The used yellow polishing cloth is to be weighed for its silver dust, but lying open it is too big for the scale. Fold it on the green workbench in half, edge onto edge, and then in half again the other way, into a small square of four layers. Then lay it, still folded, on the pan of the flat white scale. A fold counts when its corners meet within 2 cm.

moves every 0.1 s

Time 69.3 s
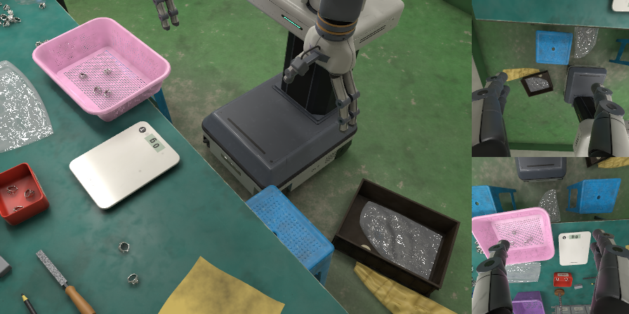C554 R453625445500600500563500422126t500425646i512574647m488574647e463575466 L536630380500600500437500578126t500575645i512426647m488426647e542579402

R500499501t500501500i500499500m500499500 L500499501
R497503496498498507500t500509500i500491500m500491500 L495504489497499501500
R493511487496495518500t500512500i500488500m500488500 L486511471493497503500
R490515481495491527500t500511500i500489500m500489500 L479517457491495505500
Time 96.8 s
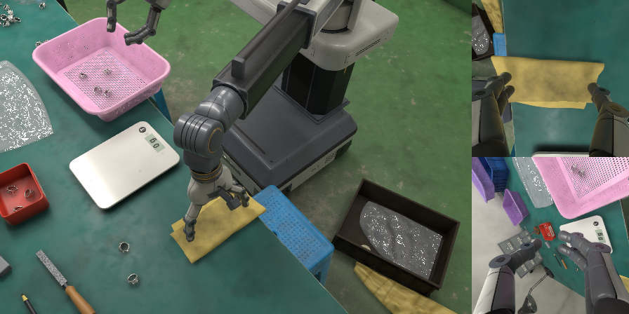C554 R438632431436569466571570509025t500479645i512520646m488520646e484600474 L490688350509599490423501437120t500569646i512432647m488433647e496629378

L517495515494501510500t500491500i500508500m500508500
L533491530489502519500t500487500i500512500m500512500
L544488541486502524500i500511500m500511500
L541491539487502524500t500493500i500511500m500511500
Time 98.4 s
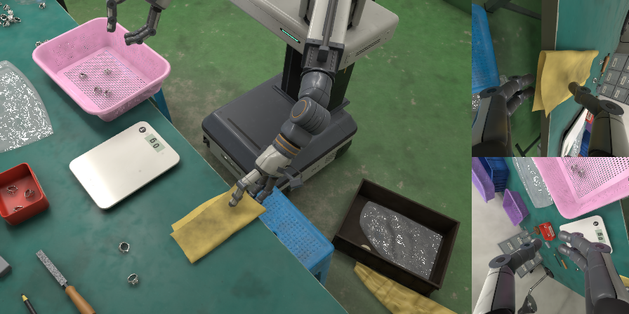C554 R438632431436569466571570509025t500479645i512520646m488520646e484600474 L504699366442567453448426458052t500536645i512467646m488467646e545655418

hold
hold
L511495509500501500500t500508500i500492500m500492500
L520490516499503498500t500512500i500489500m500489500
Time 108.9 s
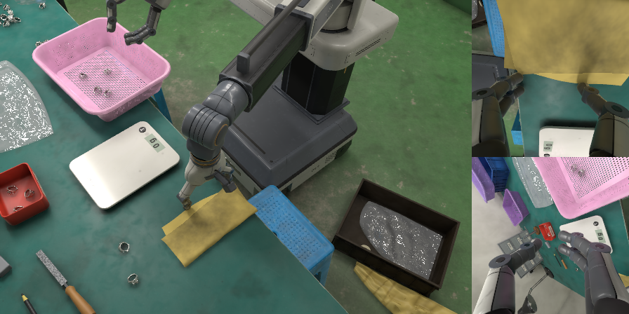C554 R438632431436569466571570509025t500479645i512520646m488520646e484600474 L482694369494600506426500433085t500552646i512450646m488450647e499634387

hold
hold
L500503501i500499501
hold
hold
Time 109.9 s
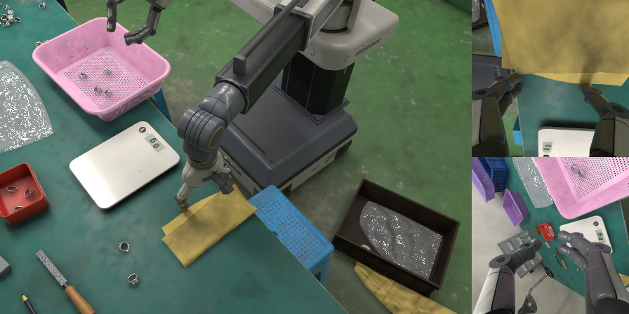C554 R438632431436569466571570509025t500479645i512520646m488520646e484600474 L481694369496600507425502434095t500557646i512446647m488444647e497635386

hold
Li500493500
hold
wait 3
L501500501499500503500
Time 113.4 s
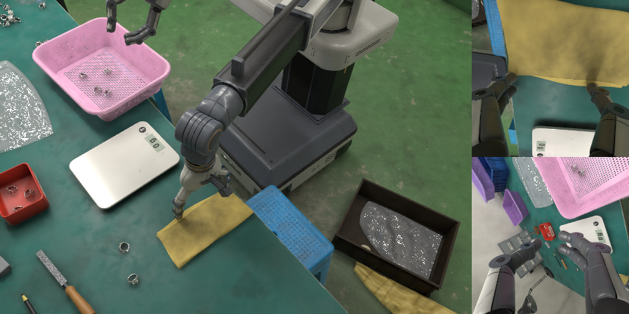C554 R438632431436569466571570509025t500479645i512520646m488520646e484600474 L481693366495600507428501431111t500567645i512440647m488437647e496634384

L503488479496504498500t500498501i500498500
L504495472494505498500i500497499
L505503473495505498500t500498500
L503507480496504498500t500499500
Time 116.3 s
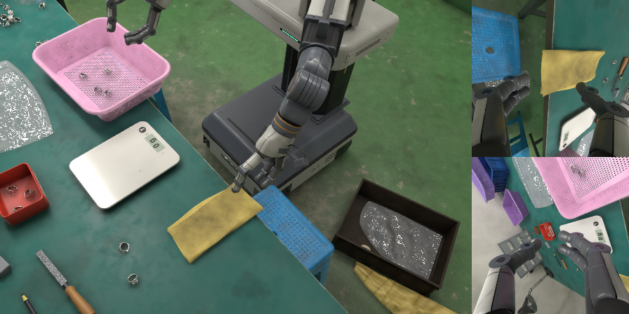C554 R438632431436569466571570509025t500479645i512520646m488520646e484600474 L509689372455582464436443449071t500549645i512461646m488461646e543639418

L503529501487500516500t500491500i500504500m500504500
L497525496491499511500t500491500
L491516492495500506500t500498500i500505500m500505500
L487508490t500489499i500511499m500511499
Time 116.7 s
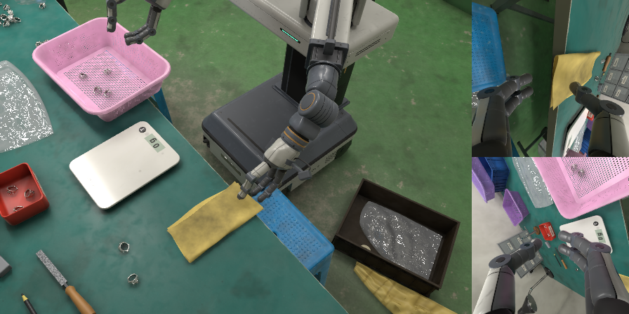C554 R438632431436569466571570509025t500479645i512520646m488520646e484600474 L508699370443567453448426457057t500539646i512465646m488465646e549654423

L485501490t500497500i500502500m500502500
L486499491i500497500m500497500
L492498494
hold
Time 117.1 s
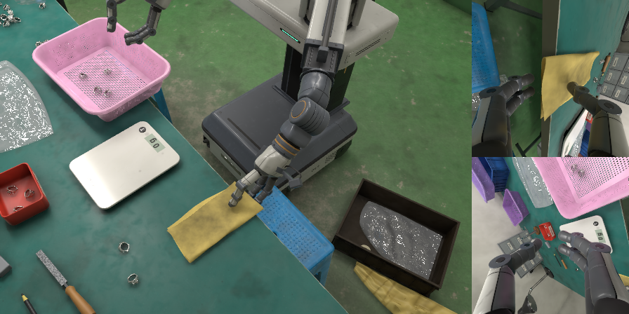C554 R438632431436569466571570509025t500479645i512520646m488520646e484600474 L503700366442567453448426458052t500535645i512466646m488467646e545655418

hold
hold
L500496501t500496500i500504500m500504500
L500494501t500495500i500505500
L501491502t500495500m500504500
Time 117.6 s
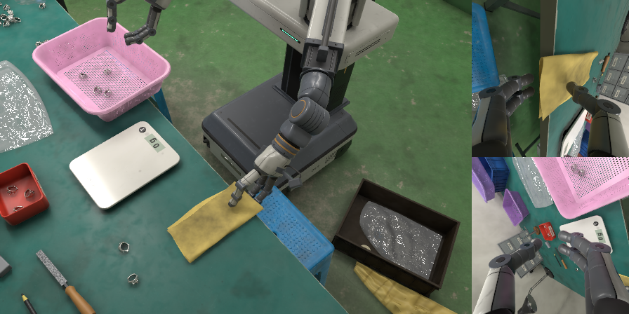C554 R438632431436569466571570509025t500479645i512520646m488520646e484600474 L503699366442567453448426458048t500533646i512468646m488468646e545654418

L502490502t500495500i500505500m500504500
L502490502t500495500i500505500m500504500
L502491502t500495500m500504500
L502490502t500495500i500504500m500504500
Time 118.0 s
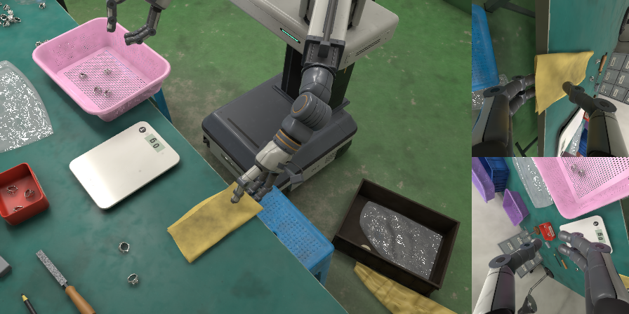C554 R438632431436569466571570509025t500479645i512520646m488520646e484600474 L504696367442567453448426458037t500527646i512473646m488472646e546652419

L502490502t500495500i500504500m500504500
L502494502t500495500i500504500m500504500
L502499503t500495500i500504500m500504500
L502501503t500495500i500504500m500504500
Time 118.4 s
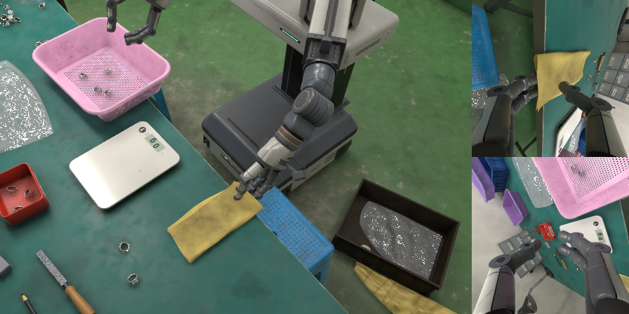C554 R438632431436569466571570509025t500479645i512520646m488520646e484600474 L505694367442567453448426458027t500521646i512477646m488477646e546650420

L502502502t500495500i500504500m500504500
L502502502t500495500i500504500m500504500
L502501502t500495500i500504500m500504500
L502501502t500495500i500504500m500504500
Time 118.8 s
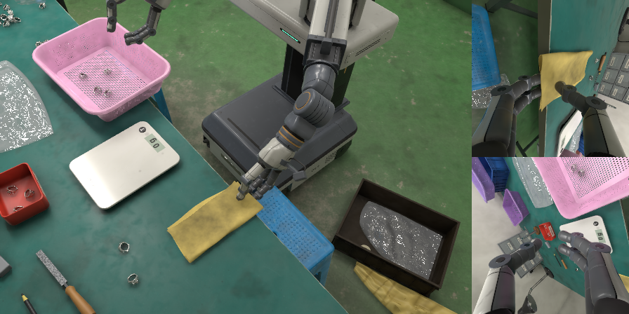C554 R438632431436569466571570509025t500479645i512520646m488520646e484600474 L505695368442567453448426458016t500515646i512482646m488481646e547651420

L502501502t500495500i500504500m500504500
L502501502t500495500i500504500m500504500
L502501502t500495500i500504500m500504500
L502501502t500495500i500504500m500504500
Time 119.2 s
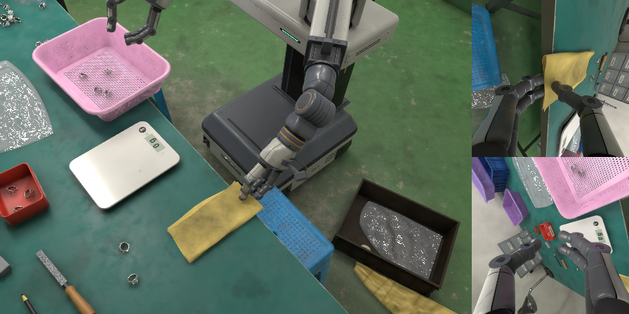C554 R438632431436569466571570509025t500479645i512520646m488520646e484600474 L506696368442567453448426458006t500509646i512486646m488486646e547652421

L502501502t500495500i500504500m500504500
L502501502t500495500i500504500m500504500
Lt500495500i500504500m500504500
Li500505500m500504500
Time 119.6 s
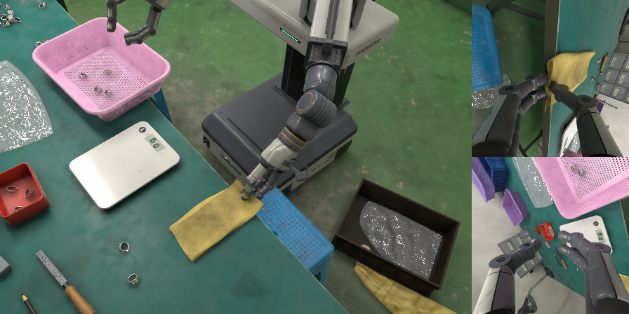C554 R438632431436569466571570509025t500479645i512520646m488520646e484600474 L507697369442567453448426458000t500504646i512490647m488490647e548652421

L500498501i500505500m500505500
L501493502t500498499i500506500m500506500
L502485503i500507499m500506499
L503478503500500499500i500508499m500507499
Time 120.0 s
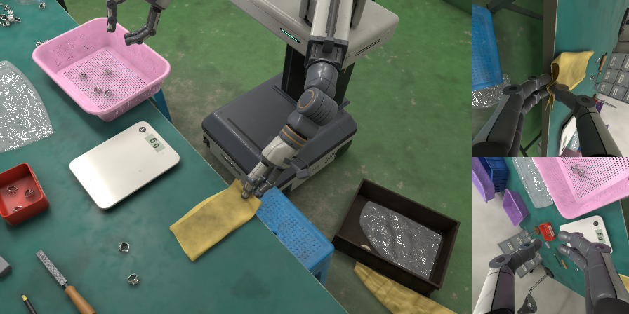C554 R438632431436569466571570509025t500479645i512520646m488520646e484600474 L507694369442567453448426458000t500506647i512493648m488492648e548651422

L502476502501500499500t500496498i500505499m500505499
L501484501t500484492i500511494m500510495
L500493501t500474485i500519489m500518490
Lt500467478i500525485m500524486
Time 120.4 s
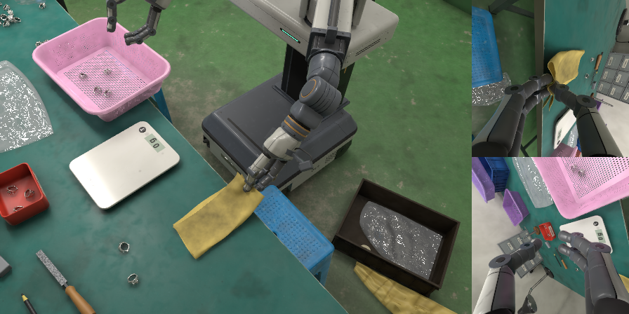C554 R438632431436569466571570509025t500479645i512520646m488520646e484600474 L508688370443568454447427457000t500505647i512494648m488494647e549645422

hold
hold
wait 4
L502478503501500498500
L505457505502500496500
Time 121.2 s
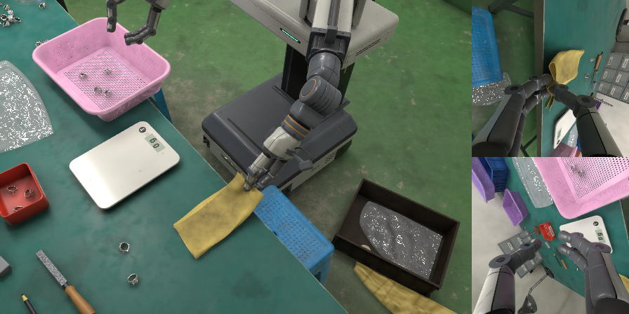C554 R438632431436569466571570509025t500479645i512520646m488520646e484600474 L508686370443569454447427457000t500505646i512495647m488494647e548643422

L506445506503500495500
L506447506503500496500
L507448506503500496500
L508451506503500497500
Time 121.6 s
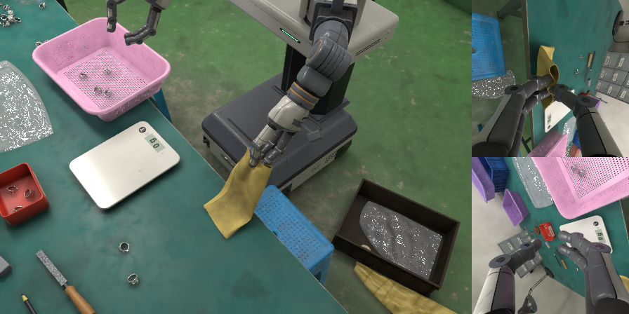C554 R438632431436569466571570509025t500479645i512520646m488520646e484600474 L511665372448574457442433454000t500505646i512495647m488494647e548625422

L508460506502500498500
L506472506502500498500
L504490504
L500505501
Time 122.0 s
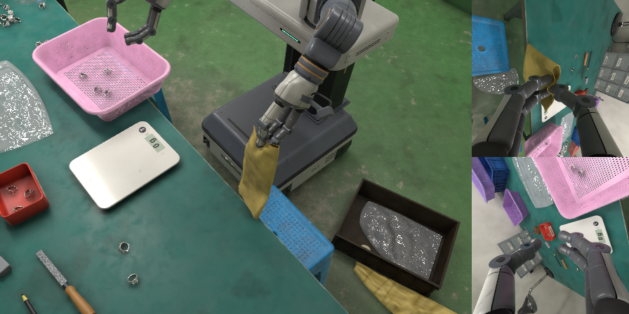C554 R438632431436569466571570509025t500479645i512520646m488520646e484600474 L513654374450577459441436452000t500505646i512495647m488494647e549614422

L495515497
L489515493
L483511487
L477506482
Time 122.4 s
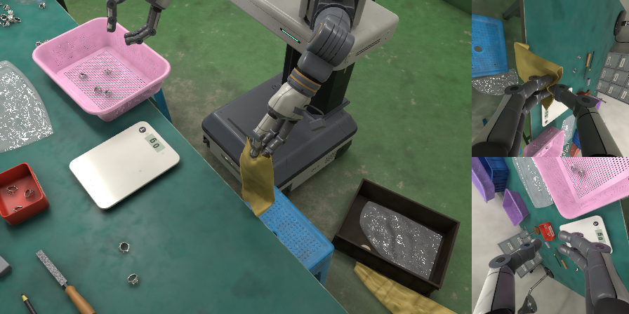C554 R438632431436569466571570509025t500479645i512520646m488520646e484600474 L510660371450577460441436452000t500505646i512495647m488494647e546619419

L474505480
L473507480
L475512481
L477517482
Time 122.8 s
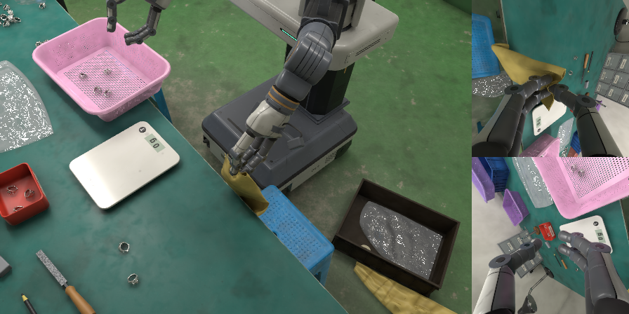C554 R438632431436569466571570509025t500479645i512520646m488520646e484600474 L499663363450577460440436451000t500505646i512495647m488494647e537621411

L479519484
L480521486
L482521487
L484521488
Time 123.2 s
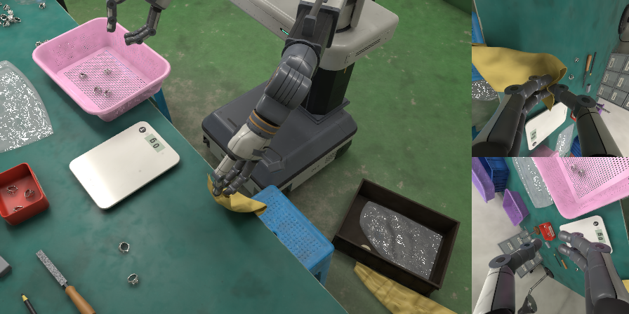C554 R438632431436569466571570509025t500479645i512520646m488520646e484600474 L491672356450577460440436451000t500505646i512495647m488494647e530628404

L488521491
L492521494
L499519500
L506516505499500501500
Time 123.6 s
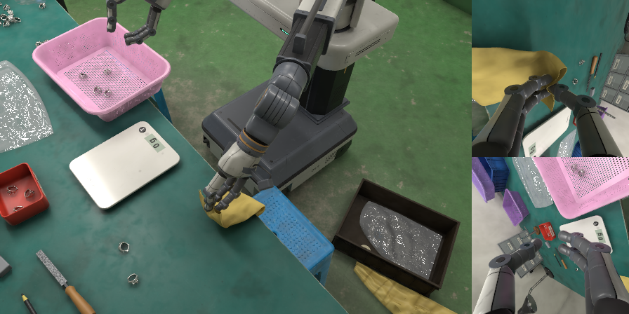C554 R438632431436569466571570509025t500479645i512520646m488520646e484600474 L487681353450577460441436452000t500505646i512495647m488494647e527635401

L513513511498500502500
L518511515498500502500
L521509518498500502500
L521507518498500503500
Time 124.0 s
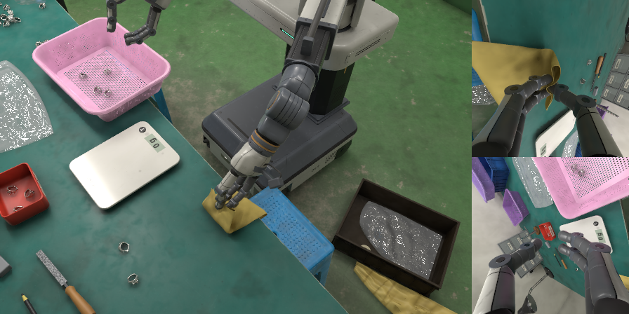C554 R438632431436569466571570509025t500479645i512520646m488520646e484600474 L494686358448574458442433453000t500505646i512495647m488494647e534641408

L521506517497500503500
L520506516497500503500
L519506515497500504500
L517506514497500504500
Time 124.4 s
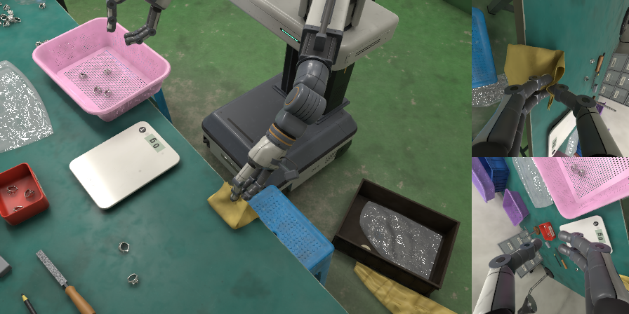C554 R438632431436569466571570509025t500479645i512520646m488520646e484600474 L502689365445570455446428456000t500505646i512495647m488494647e542645416

L514507511498500503500
L510507509499500502500
L505505505
L502501502499500500500
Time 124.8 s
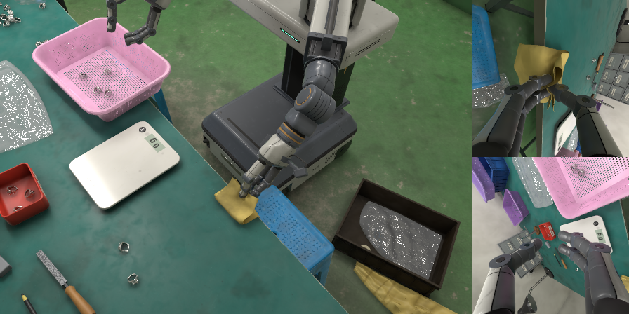C554 R438632431436569466571570509025t500479645i512520646m488520646e484600474 L506692368442567453448426457000t500504646i512495647m488494647e547649421

hold
hold
hold
hold
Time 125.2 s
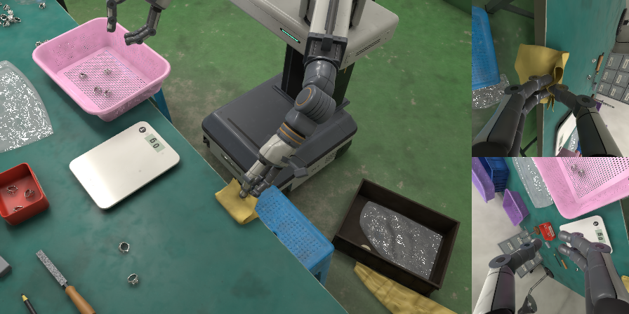C554 R438632431436569466571570509025t500479645i512520646m488520646e484600474 L506692368443567453448426458000t500504646i512495647m488494647e547649421

hold
hold
hold
hold
hold
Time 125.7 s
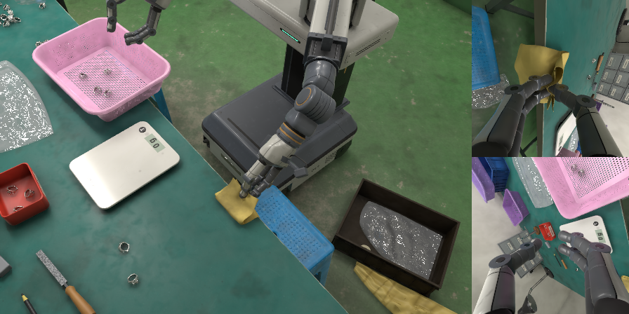C554 R438632431436569466571570509025t500479645i512520646m488520646e484600474 L506692368443567453448426458000t500504646i512495647m488494647e547649421

L495490497501500498500
L490481493503500497500
L484475488504500496500
L481476486504500496500
